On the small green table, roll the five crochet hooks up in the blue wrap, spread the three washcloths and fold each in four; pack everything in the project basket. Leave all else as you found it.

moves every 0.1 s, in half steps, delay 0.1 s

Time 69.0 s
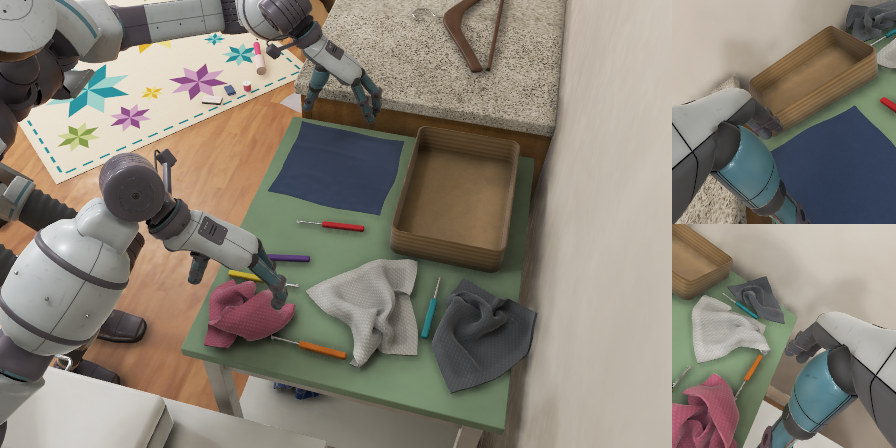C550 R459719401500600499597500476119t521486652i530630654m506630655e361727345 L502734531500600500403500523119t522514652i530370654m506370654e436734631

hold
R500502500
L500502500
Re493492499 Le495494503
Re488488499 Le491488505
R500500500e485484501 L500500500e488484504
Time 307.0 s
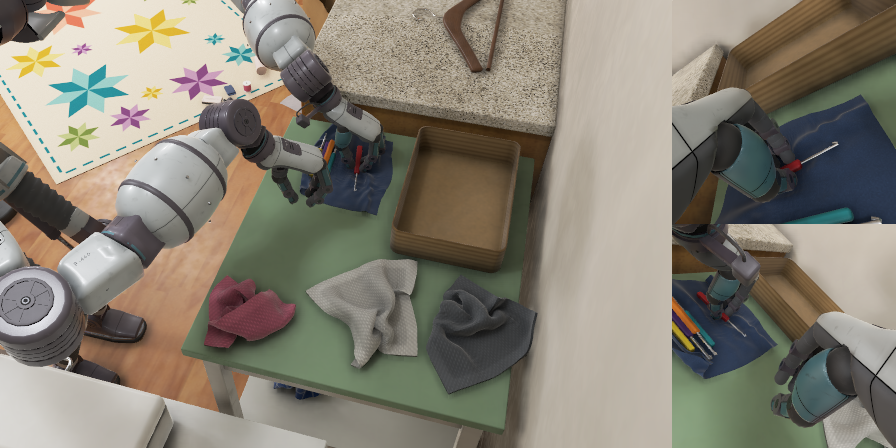C550 R482745474501600500599499514013t522541653i530575654m506575654e394698373 L512765521500600501400499506009t521458654i530430655m505428655e433703626

L500488500497500499500
L500486500
L500486500
L502486499
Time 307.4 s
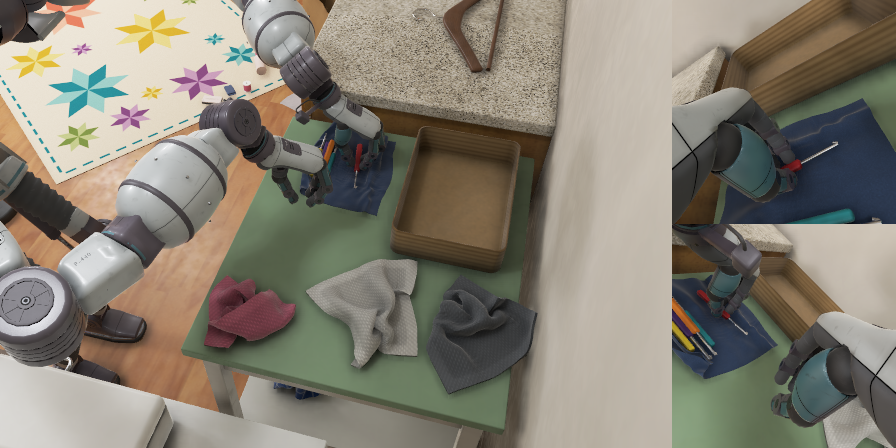C550 R482745474501600500599499514013t522541653i530575654m506575654e394698373 L512763521500600500400500506009t521458654i530430655m505428655e433703626

L502488499
L500488500
L500490500
hold
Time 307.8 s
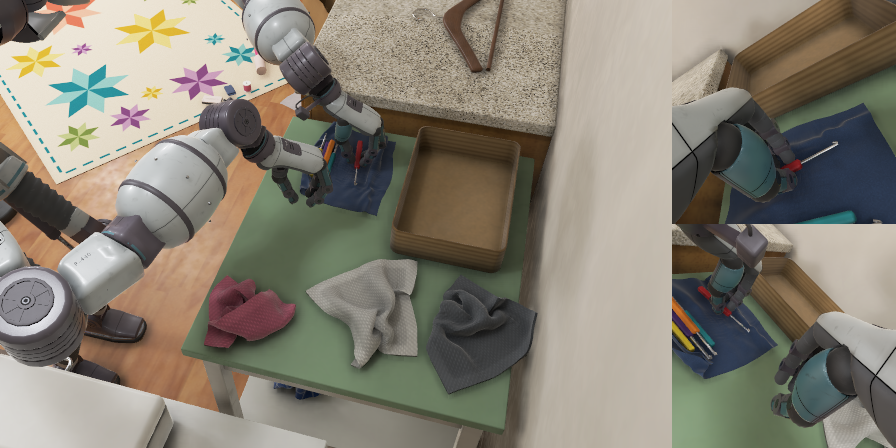C550 R482745474501600500599499514013t522541653i530575654m506575654e394698373 L512760521500600499400500506009t521458654i530430655m505428655e433702626

hold
hold
L496498500501500497500
L488498502500500496500
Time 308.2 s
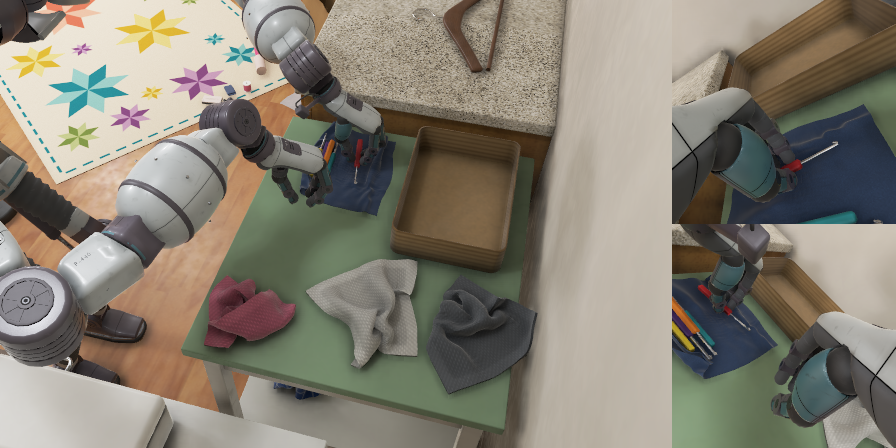C550 R482745474501600500599499514013t522541653i530575654m506575654e394698373 L513760521500600500400500506009t521458654i530430655m505428655e433702626

L476496506500502491500
L464496510500506487500
L456498512499508485500e472496537
L452500512499508485500
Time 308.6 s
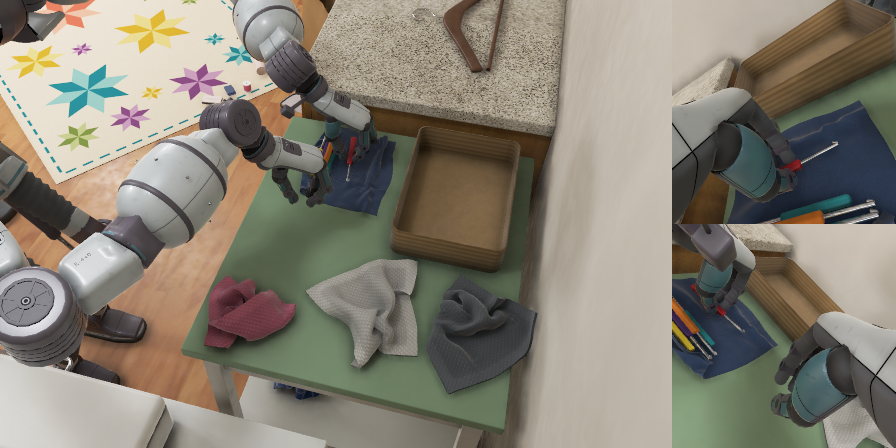C550 R482745474501600500599499514013t522541653i530575654m506575654e394698373 L507759522508600499401508509009t521458654i530430655m505428655e430702630

L451498510498510483500
L448502509498510483500
L448504512496510484500
L449502511496510484500
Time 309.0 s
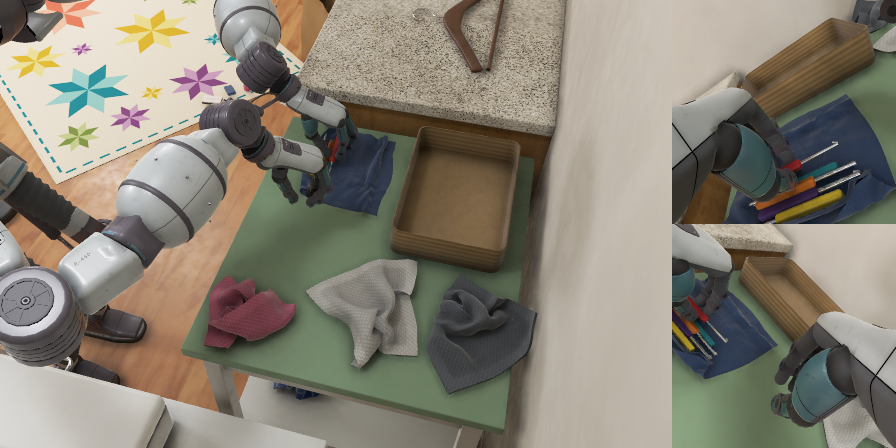C550 R482745474501600500599499514013t522541653i530575654m506575654e394698373 L498758524519598497403519515009t521458654i530430655m505428655e423702639

L457504509497510486500e468498533
L467508506498508488500e475498525
L482510505
L494512501
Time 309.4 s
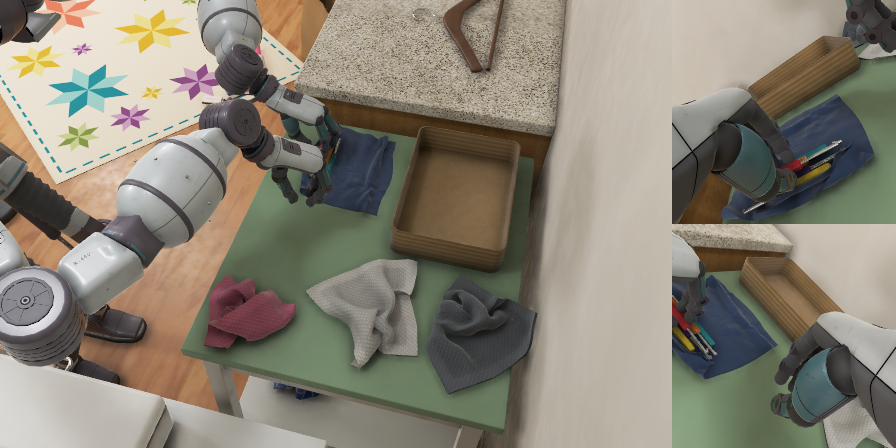C550 R482745474501600500599499514013t522541653i530575654m506575654e394698373 L489759526530595494407531521009t521458654i530430655m505428655e416703646

hold
hold
L500500500
hold
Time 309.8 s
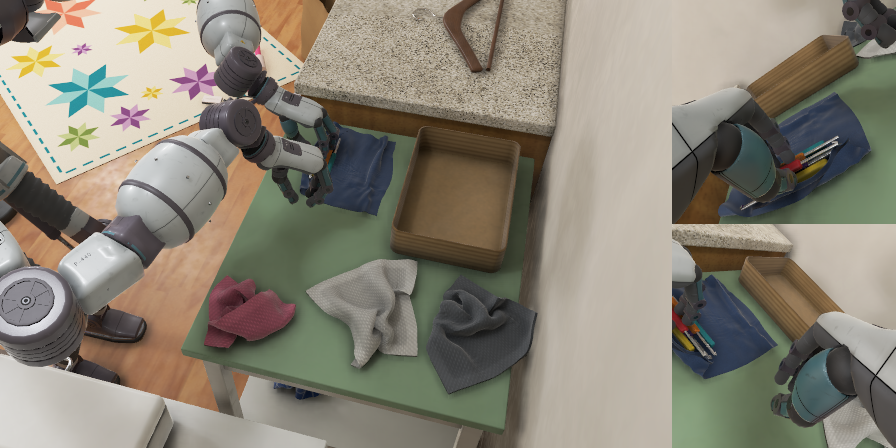C550 R482745474501600500599499514013t522541653i530575654m506575654e394698373 L489761526530595493407531521009t521458654i530430655m505428655e415703646

hold
hold
L500502500
hold
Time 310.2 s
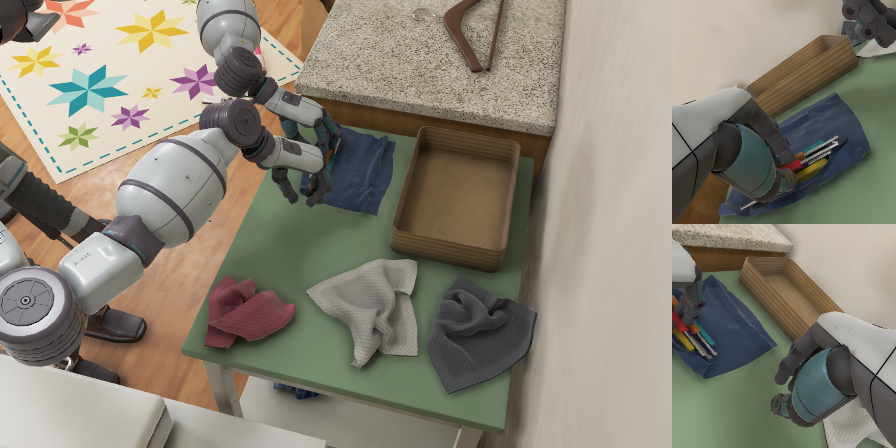C550 R482745474501600500599499514013t522541653i530575654m506575654e394698373 L489761526530595493407531521009t521458654i530430655m505428655e415703646

L500504500
L500504500
L498506501500502500500
hold
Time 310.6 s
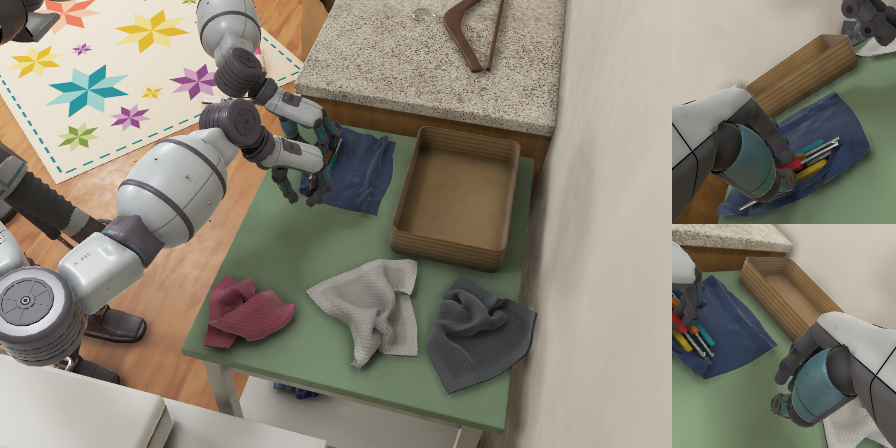C550 R482745474501600500599499514013t522541653i530575654m506575654e394698373 L489761526530595493407531521009t521458654i530430655m505428655e415703646

L500500500500500500500
hold
hold
hold
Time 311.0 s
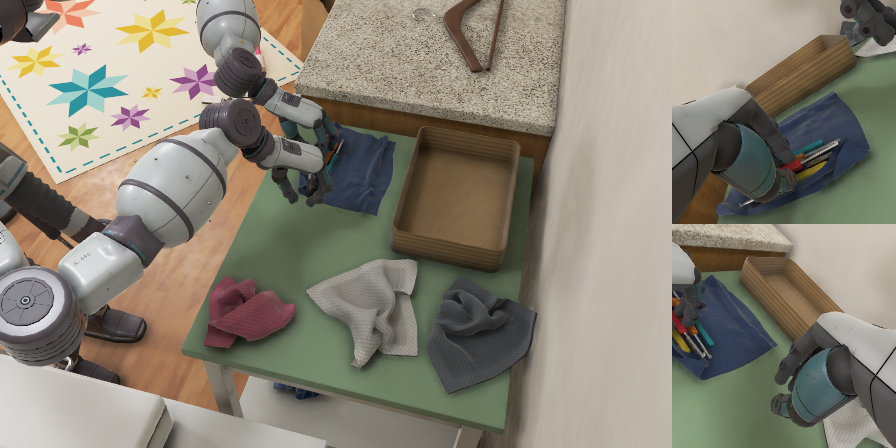C550 R482745474501600500599499514013t522541653i530575654m506575654e394698373 L489761526530595493407531521009t521458654i530430655m505428655e415704646

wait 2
Lm501503499
L502500499t501494498i500503499m501501499
Lt500498499i500498499m500498499
Lt500502500i500494500m500496500
Lt500503500i500494500m500496500
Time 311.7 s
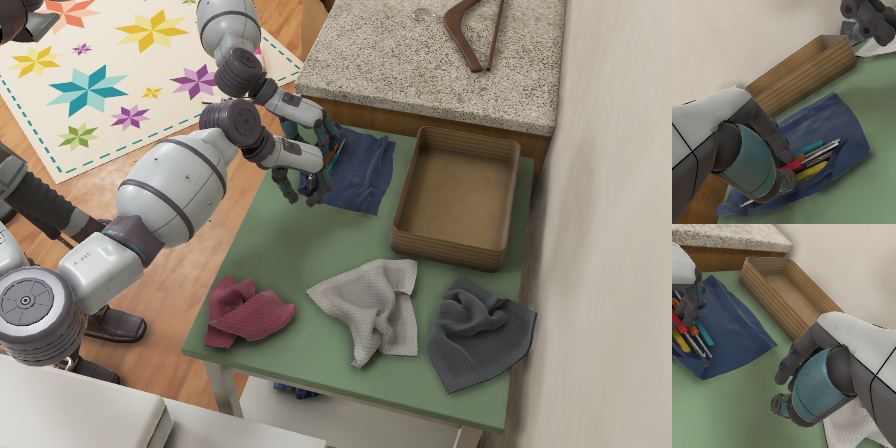C550 R482745474501600500599499514013t522541653i530575654m506575654e394698373 L489761526530595493407531521010t521458653i530429655m506427655e415704646

Lm500497500
hold
L503500501
L504498500
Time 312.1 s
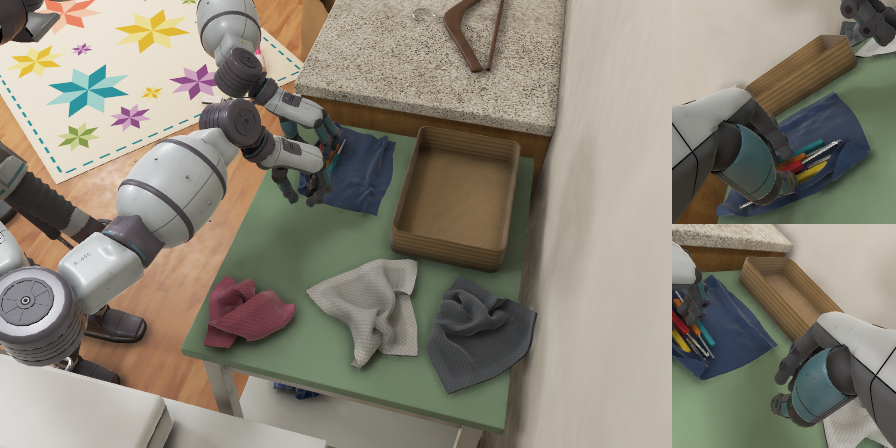C550 R482745474501600500599499514013t522541653i530575654m506575654e394698373 L489761526530595493407531521017t521461653i530423655m506423654e415704646

L504498500i500501500
L504500498
hold
hold
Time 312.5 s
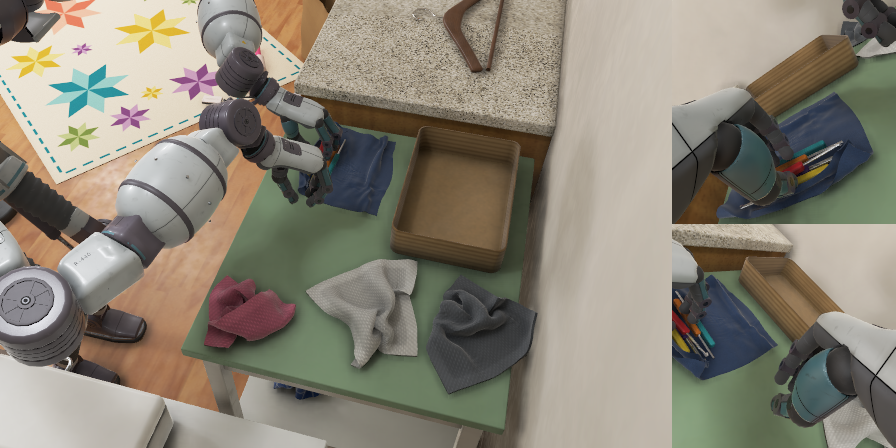C550 R482745474501600500599499514013t522541653i530575654m506575654e394698373 L490761526530595493407531521018t521461653i530423655m506423654e415703646

hold
L500498500t500501500i500498500m500499500
L500494500t500502500
L503488501t500505500i500495500m500495500
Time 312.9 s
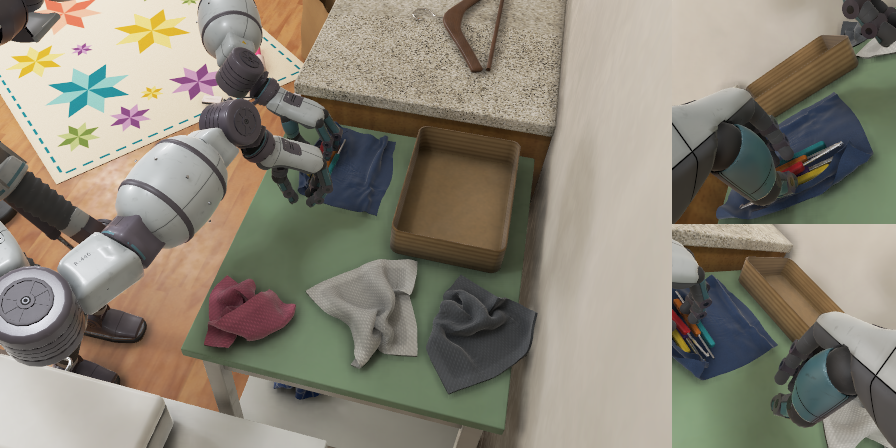C550 R482745474501600500599499514013t522541653i530575654m506575654e394698373 L490761526530595493407531521018t521461653i530423655m506423654e415704646

L503484501501500502500t500508500i500492500m500492500
L504488500501500506500t500510500i500490500m500490500
L504492500501500511500t500511500i500489500m500489500
L504494500503500514500t500511500i500489500m500489500
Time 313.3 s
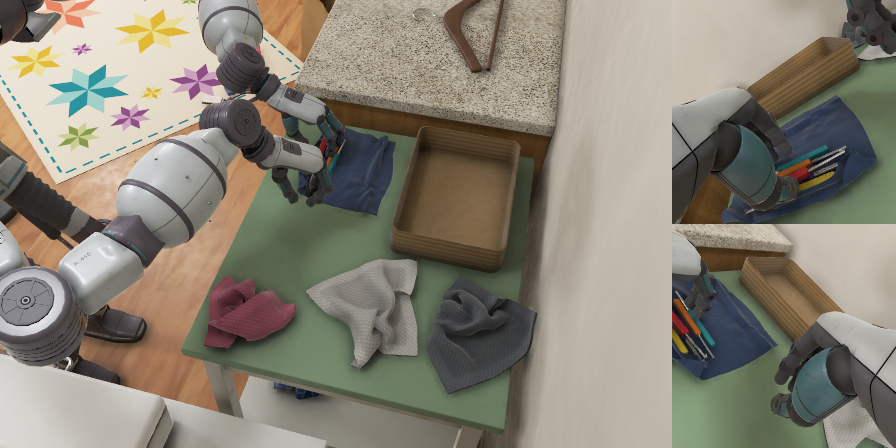C550 R482745474501600500599499514013t522541653i530575654m506575654e394698373 L490758526528596494407529522034t521469653i530415655m506415654e416702646

L507494501503500514500t500511500i500489500m500489500
L507494501503502514500t500508500i500492500m500492500
L504494500503502514500
L504494500505500513500
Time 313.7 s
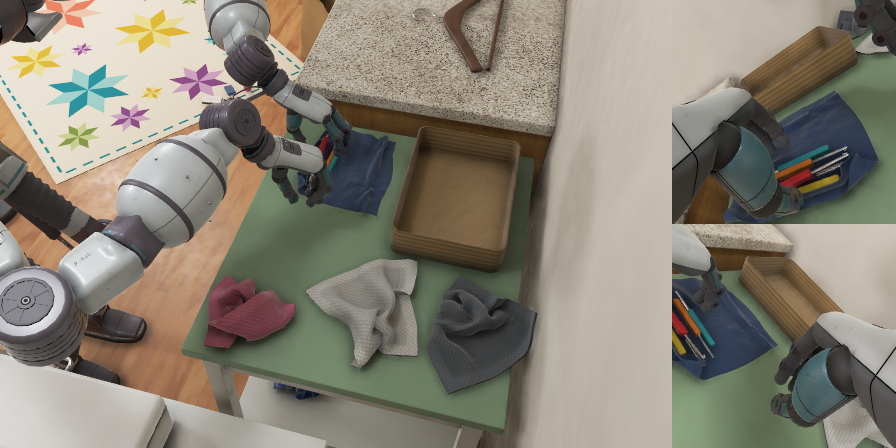C550 R482745474501600500599499514013t522541653i530575654m506575654e394698373 L491757526518598495404519522060t521482653i530402655m506401654e418700644

L505496502505500513500
L505494502502500512500
L505494502502500512500
L505496502502500512500
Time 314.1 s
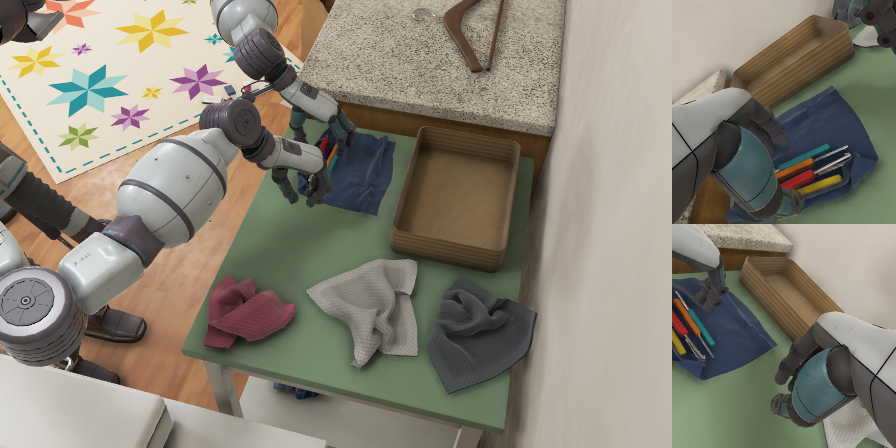C550 R482745474501600500599499514013t522541653i530575654m506575654e394698373 L492756526509600498403509523063t521484653i530400655m506400654e420698643

L504496500503500510500e513486491
L504496500502500508500
hold
L502498499501500502500
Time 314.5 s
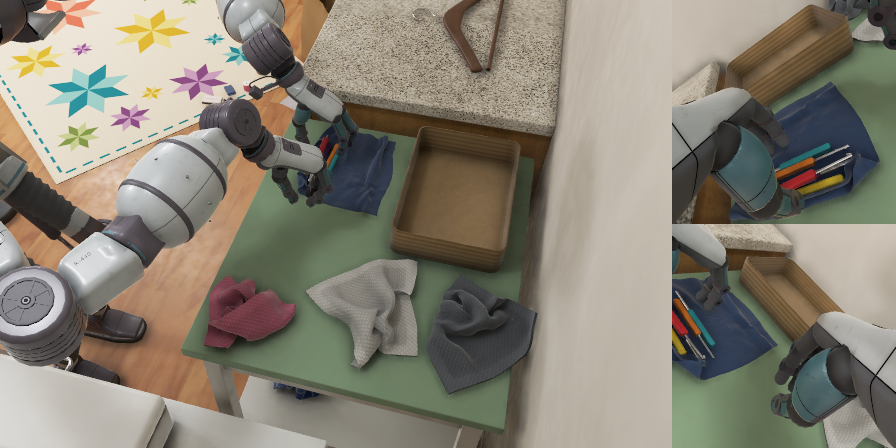C550 R482745474501600500599499514013t522541653i530575654m506575654e394698373 L492756527501600500403501523063t521484653i530400655m506400654e423696641

hold
L500500500
hold
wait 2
R499502507499502498500t500496500i500503500m500504500 L500500504t500495500i500504500m500503500
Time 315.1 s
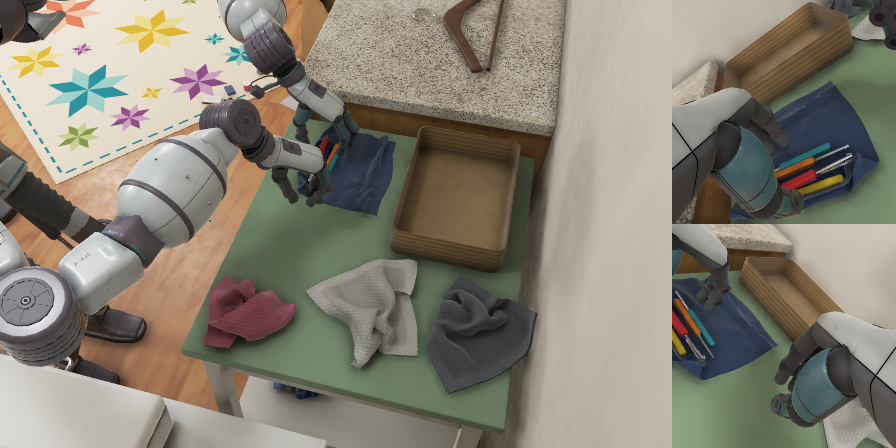C550 R482745474501600500599499514013t522541653i530575654m506575654e394698373 L492755527500600500403500523063t521484653i530400655m506400654e423696641

R497504515501502497500i500504500m500505500 L502500508t500493500i500507500m500507500
R494506531501504493500t500496500 L506500515499500503500i500510500m500510500
R491508543502508490500 L508500523t500496500i500505500m500505500
R489512556501510488500 L510500531501502502500t500497500i500505500m500505500
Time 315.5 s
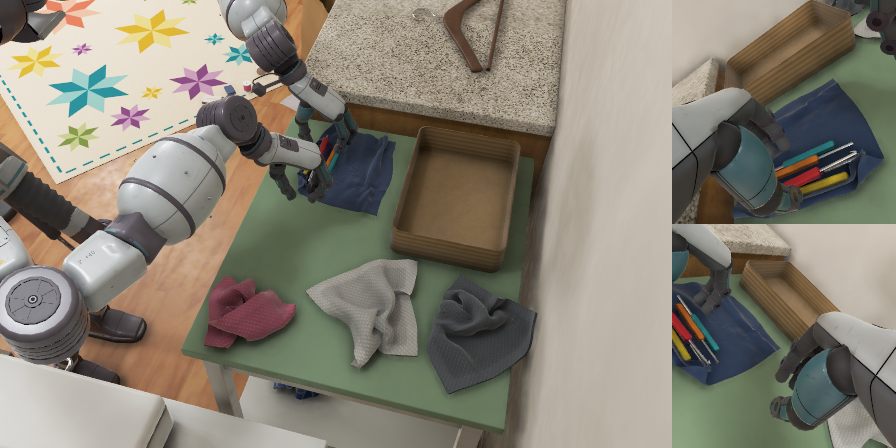C550 R481746479504600500599496512022t521537653i530579654m506579654e395699375 L493755529499600500403499523049t521478653i530408655m506408654e422696642

R487516561500510487500 L512500535502502504500t500497500m500503500
R487516566501512486500 L513500536t500496500m500503500
R487518566500512484500 L512500535500500504500i500503500m500501500
R488520563500510482500 L512500535500502504500t500499500i499500500
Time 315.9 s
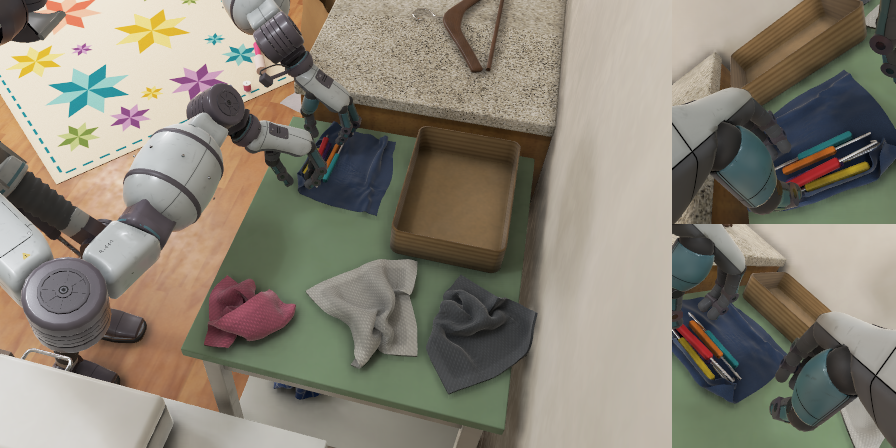C550 R479749492514599501599486503022t521537653i530579654m506579654e401705383 L495756536497600501403497524042t521474653i530412655m506411654e419694645

R489524560500510482500 L513500534502502504500t500499500i500502500m500501500
R491524555500510484500 L512504530t500495499i500504499m500502499
R494522548499508485500e528502540 L510506524501500502500t500497500i500504500m500503500
R494522544499506485500e550434539 L510506524500502504500t500495500i500505500m500504500
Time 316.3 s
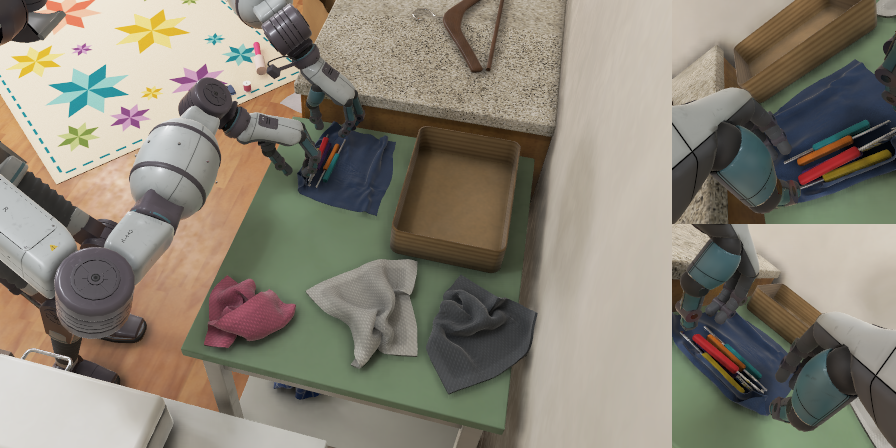C550 R478753503524597499597475497022t521537653i530579654m506579654e406713393 L497756542495600502403495525038t521472653i530414655m506412654e416693648

R494522544499506485500e568382547 L512506523m500504500
R494522540498506488500e568374559 L511508521499502503500t500496500i500502500m500504500
R497516529498506492500e549410553 L508508516501500502500i500502499m500501500
R500508516500504496500e527448533 L506504511501500502500t500499500i500499500
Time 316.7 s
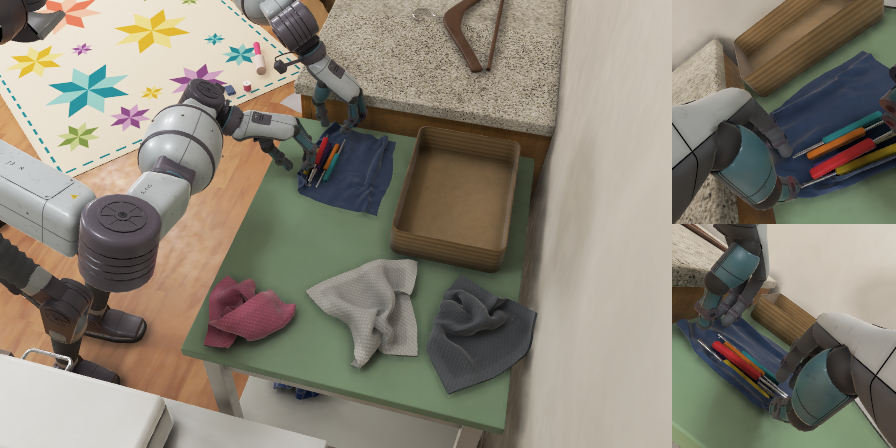C550 R477757512535594497593465493022t521537653i530579654m506579654e418694403 L499757547492600502404492526028t521467653i530419655m506417654e415692650

R498504505 Lt500499500i500501500m500500501
Lt500496499i500503500m500502500
R500500500498500501500 Lt500499500i500499500m500501500
Li500498500m500501500
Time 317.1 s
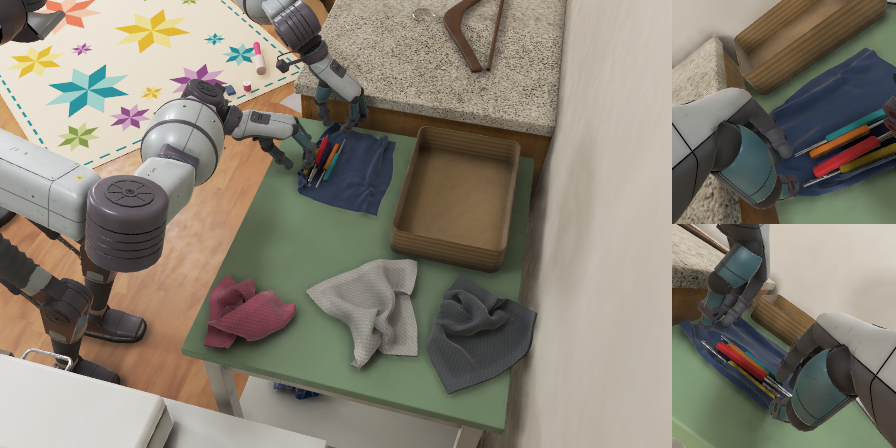C550 R477758514537593497592462491022t521537653i530579654m506579654e421687408 L500758548492600502404491526024t522464653i530421654m506418655e415692650

hold
Lt500501500
L500500500
hold
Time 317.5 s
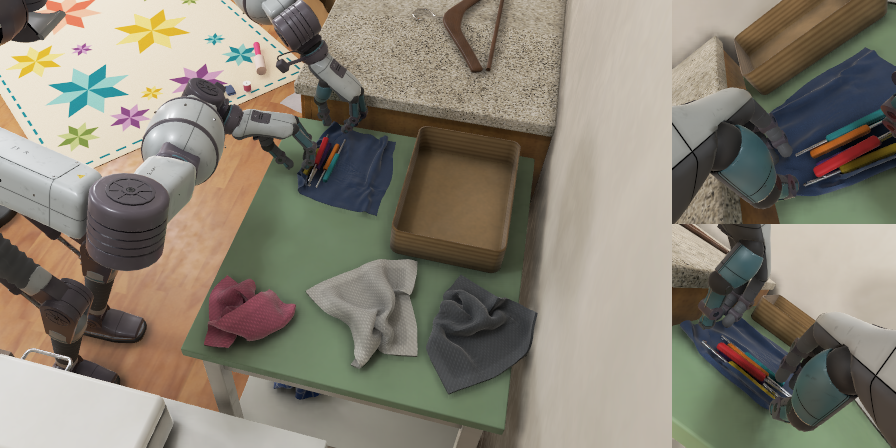C550 R477758514537593496592462491022t521537653i530579654m506579654e421687408 L500758548492600502404491526026t521465653i530418654m506419655e415692650

Lt500502500i500498500m500498500
L498502501502500499500
R498502501501500502500 L497502504503500496500
R499504503 L496504505503500494500
R499504503500498504500 L495506507506500490500
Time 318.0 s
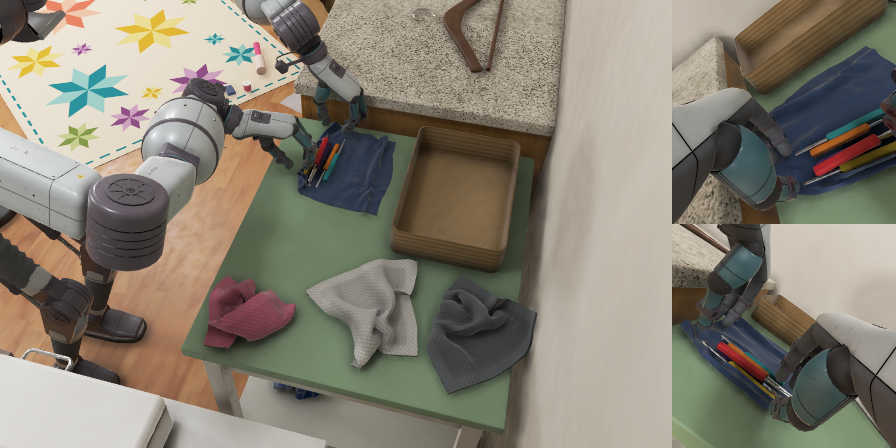C550 R477759514537593496592463491022t521537653i530579654m506579654e421687408 L500758549493600503404492526030t521467653i530417654m506417655e414692650

R500504504 L491510509507500487500
R502504504500498504500 L490510510507500487500
R500508504500498504500 L490510512509500486500
R500506504500498504500 L491508509509500486500e492498506
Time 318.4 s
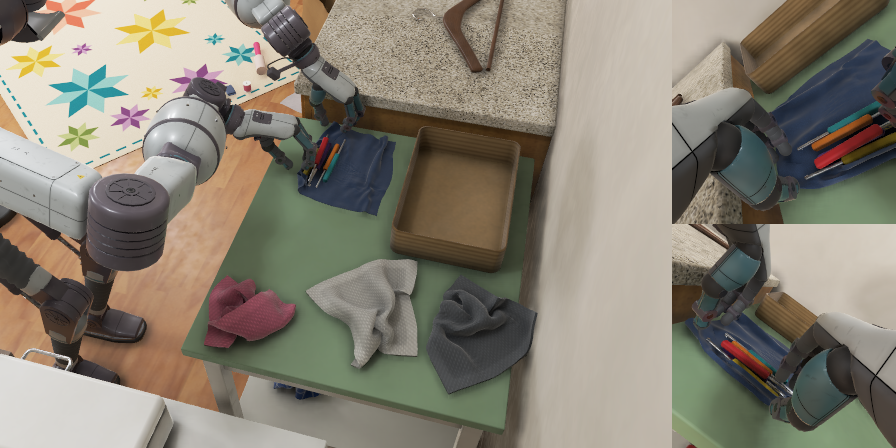C550 R477760515535594497593465492022t521537653i530579654m506579654e422687409 L499760550500600507403498526030t521467653i530417654m506417655e412692652

R500506504501498506500 L491510509509500486500e492498506
R500506504 L491510509509500486500
R500506504502498504500 L491510509507500487500
R500504504502498504500 L493508508506500490500
